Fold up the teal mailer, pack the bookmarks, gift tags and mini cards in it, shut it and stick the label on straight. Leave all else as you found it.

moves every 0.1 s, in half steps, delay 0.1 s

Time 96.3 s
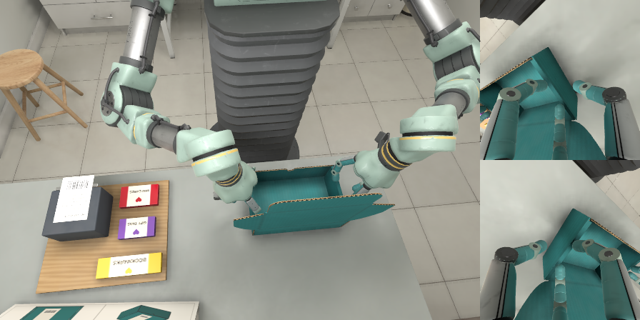C563 R506654304525597503596475511047t500468647i527515648m473515647e438618343 L569654310475597496596525510047t500532646i527485647m474484648e628607366

R497512506 L500508506m496501500
R497516506i501500500 L502512507i501499500
R497520503m499500500 L502516504
R497522503 L503520503m498501500
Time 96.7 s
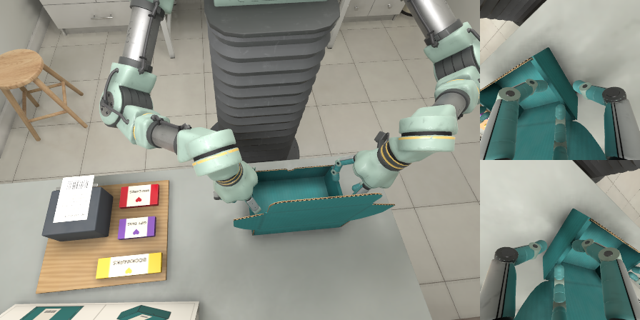C563 R506654304525597503596475511047t500468647i527515647m472515647e438618344 L568654311476597496596525510047t500532646i527485646m472485647e628607366

R496526502 L503522503
R496528502i502500501 L503522503
hold
Ri502499501m500499500
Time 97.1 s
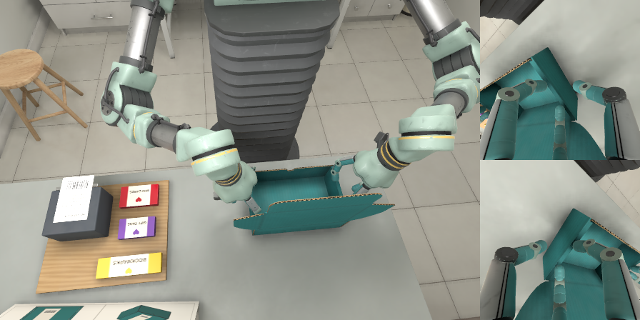C563 R506654304526597502596474511048t500468647i527516646m472516647e438619344 L569654311475597495596525510048t500532646i528484646m472484646e628608366

Lm498502502
Ri502498502
Rm500499501
R497522503e509516508 Li500501501m498503502
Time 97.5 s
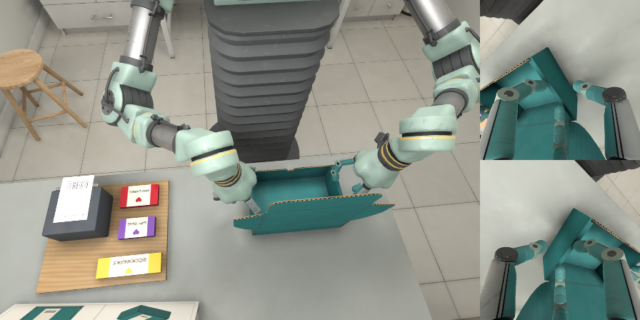C563 R506654304526596502596474511049t500468647i528517646m472517646e438619344 L569654310475597495596526510049t500532646i528483646m472483646e628608366

R499512504 L500508503
R500500503i502497503m501498502 L499498501
R500490503 L497488500m498503502
R494482503499504504500t500495500i506500502m496501501 L499480501503500500500t500503500i502499500m495501502
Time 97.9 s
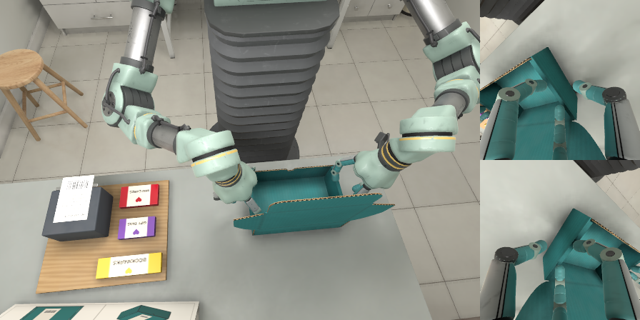C563 R506654304525597503596475511048t500468647i528516647m472516647e439619344 L569654310475597496596525510048t500532646i528484647m473484646e628608366

R461476504500516506500t500488500i513505500m488506500 L503484508500500511500m494501502
R425470504502530507500i511507499m489507499 L508492515498500526500t500503500i503498499m496497500
R395468501503538508500i505505498m493505499e423464513 L509504519497500535500t500503501i503498500m499496499
R389472496505542510500e424464514 L509508517494500538500t500502500
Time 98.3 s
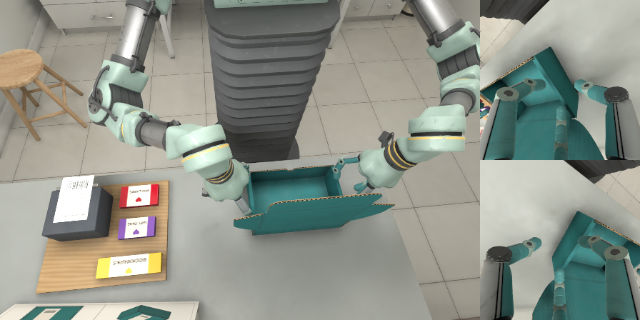C563 R498651304522598501598478500070t500457647i539520648m463521647e433615343 L569653311467594496594533510054t500535646i530483647m468484648e630607367

R393478474505544510500i499501499e441466511 L507518510495500528500m500498499
R401486454505546510500e459468503 L504526504
R408492434505546510500 L501520501499500504500
R415496424505544510500
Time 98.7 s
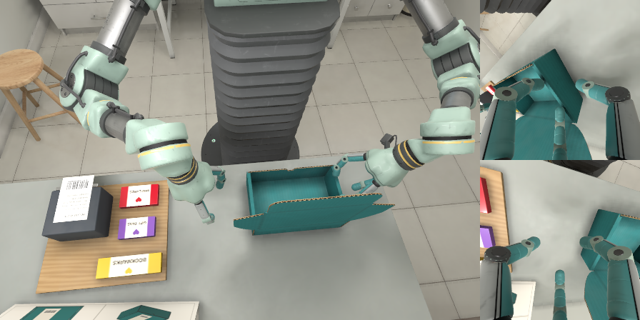C563 R482647300517598499596483478071t500456647i538521646m462522647e421609346 L570655313454588495588547509058t500537646i532482647m468482647e633613376

R419498417505544510500
R420498415505544510500 Lm499501500
R422498414503544511500
R423498415503544511500 Li499502500m499502500
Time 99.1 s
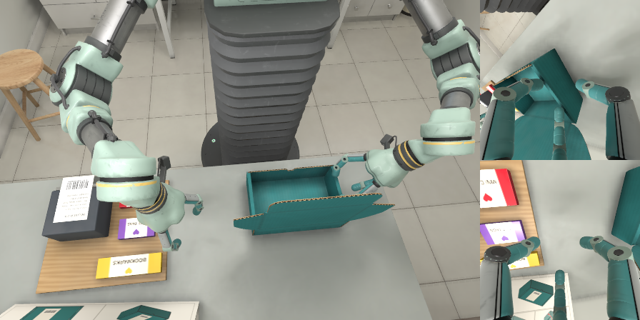C563 R466647285511599498586490450072t500456647i538522646m462522647e421604343 L570655313453588495587548509059t500537646i532480647m468480646e633613376

R422500417503544511500
R426508421503544511500
R442538439503544511500 Li499503500
R465566462503542511500 Lm499502500
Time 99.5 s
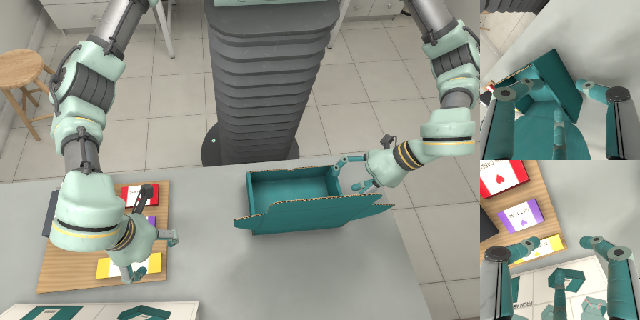C563 R453648271504600500570497429072t500456647i538522646m462522647e426599338 L570655313453588495587548509058t500537646i532481646m468481646e633613376

R482560484500530508500 Lm499503500
R494536495
Lm499503501
R500500503 Lm498503501
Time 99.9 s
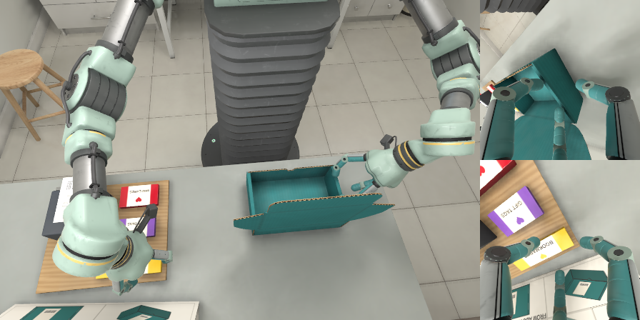C563 R449657267500600500558500419072t500456647i538522646m462522647e432600335 L570655312452588495587548509058t500537646i533481646m468481646e633613376

R502498504500500500500
Li499503501
R500498503
Li498503501
R500510503
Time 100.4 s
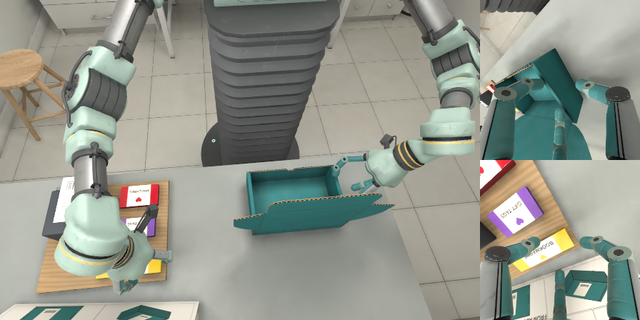C563 R449657267500600500558500418072t500456647i538522646m462522647e432600335 L570655313452588494587548509058t500537646i532481647m468481647e633613376

R500532506500498500500
R499552507500496500500t500509500i493496500m507496500 Li499503500
R497560506t500512500i490494500m511494500
R499550504t500512500i490494500
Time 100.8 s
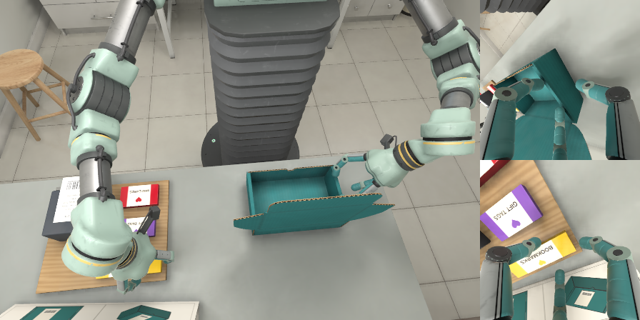C563 R449663267500600500559500419064t500461647i535520647m464520647e433602336 L570655313452588495587548509058t500537646i532481647m468481647e633613376

Rt500511500i489494500m511494500
Rt500503499i496498499m504498499
Rt500506498i494497498m508494497
Rt500507497i494497497m509493496
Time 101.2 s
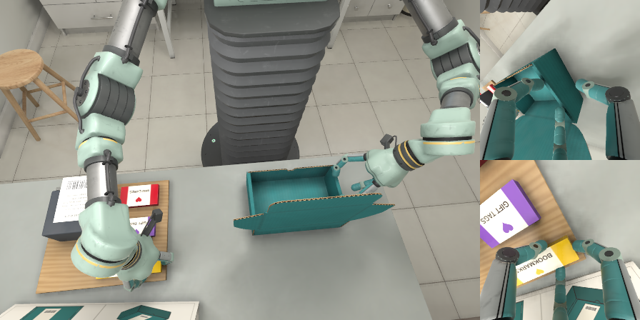C563 R449668267500600500559500420048t500468647i527515647m471518647e434604336 L570655313452588495587548509058t500537646i532481647m468481647e633613376

Rt500512497i490494497m513491496 Lm498503500
R500496503i489494497m513490496
R500490503t500513496i488493496m514490495
R500486503t500513496i487493495m515489494
R499480501t500514495m517488493
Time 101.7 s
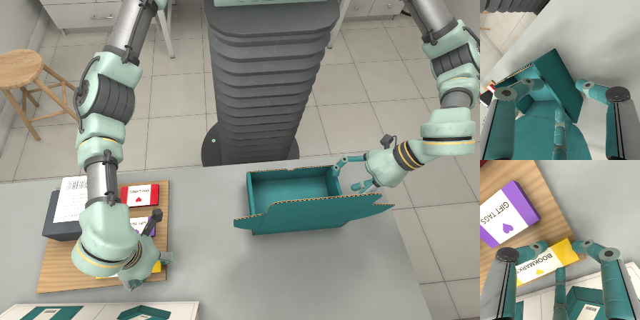C563 R449668268500600500559500420046t500469647i526515646m472517647e434604336 L570655313452588495587548509058t500537646i532481647m468481647e633613376

R500462503t500515495i486492494m518487493
R500432503
R501424501
R501444501 Li499504499
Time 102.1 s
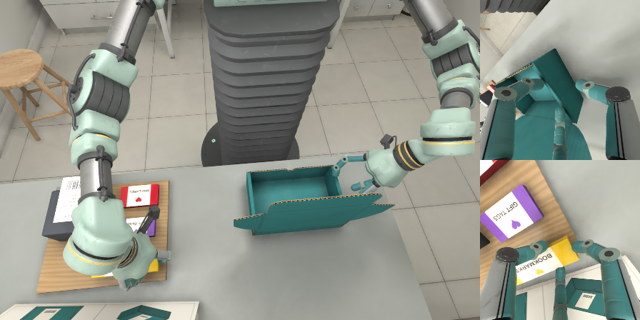C563 R449661268500600500559500420046t500469647i525515646m472517647e432603336 L570655313452588495587548509058t500537646i532481647m468482646e633613376

R500474503i485492494m518486492
hold
Li499503500
hold
Lm497502501
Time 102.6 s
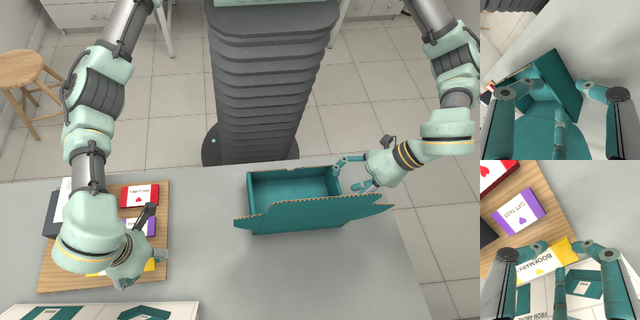C563 R449656267500600500559500420046t500469647i525515646m472517647e431600336 L570655313452588494587548509058t500537646i532482646m468482646e633613376

hold
Li498503501
R501496501
hold
Rt500516495i486491495m517486493
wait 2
R526466516
R552440535m518485492
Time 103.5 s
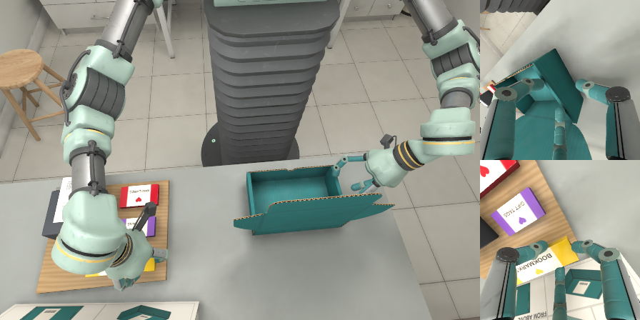C563 R449656267500600500559500419046t500469647i525515646m471517647e431600336 L570655313452588495587548509058t500537646i532482647m468482647e633613376

R576440562
R585462587
R589486604 Lm497502501
R591494611e482516516
